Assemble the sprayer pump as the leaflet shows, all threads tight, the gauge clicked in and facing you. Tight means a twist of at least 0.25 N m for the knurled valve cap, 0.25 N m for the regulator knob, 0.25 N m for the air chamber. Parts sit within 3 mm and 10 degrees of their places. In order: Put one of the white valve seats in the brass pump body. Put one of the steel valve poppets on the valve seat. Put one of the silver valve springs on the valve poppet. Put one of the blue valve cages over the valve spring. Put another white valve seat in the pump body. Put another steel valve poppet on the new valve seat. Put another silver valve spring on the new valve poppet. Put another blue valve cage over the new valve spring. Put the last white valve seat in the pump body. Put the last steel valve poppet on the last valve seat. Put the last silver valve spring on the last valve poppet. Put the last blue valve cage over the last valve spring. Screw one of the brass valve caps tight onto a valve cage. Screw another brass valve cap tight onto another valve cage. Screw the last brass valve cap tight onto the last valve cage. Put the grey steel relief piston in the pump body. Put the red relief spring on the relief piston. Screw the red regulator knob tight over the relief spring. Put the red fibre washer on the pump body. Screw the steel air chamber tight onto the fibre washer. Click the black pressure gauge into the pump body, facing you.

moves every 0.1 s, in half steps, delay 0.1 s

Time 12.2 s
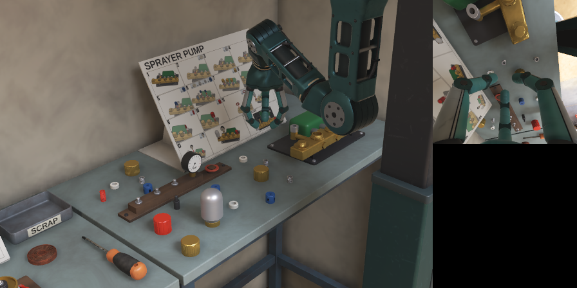C526 R519640584500600500488500401031t500476652i521512653m479512653e555607518

R496504502500506500500 B500500500
R493508505500514500500
R488514508500524500500
R484518510500532500500
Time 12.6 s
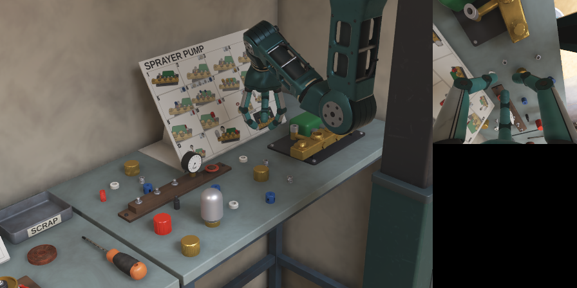C526 R518642585500600500478500402031t500476652i521512653m479512653e554607520

R480520512500536500500
R481522510500538500500
R481522510500538500500
R483520512500536500500
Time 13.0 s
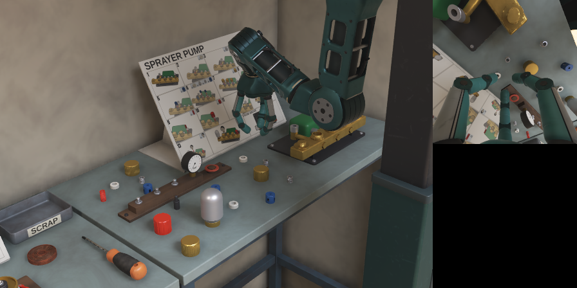C526 R514647588500600500451500413031t500476652i521512653m479512653e549606525

R481522510500536500500
R481522510500536500500
R481522513500536500500
R481524513500536500500
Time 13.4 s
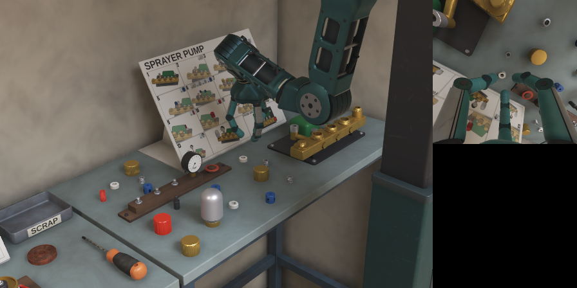C526 R510652590500600500429500429031t500476652i521512653m479512653e543605531

R482526509500536500500
R485526509500532500500
R488524508500524500500
R491520505500516500500
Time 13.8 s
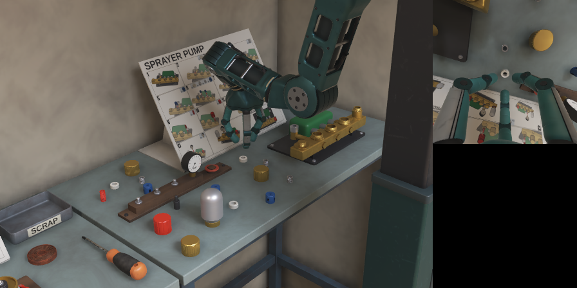C526 R507657592500600500415500448031t500476652i521512653m479512653e538604536

hold
R500502500499502502500
hold
hold
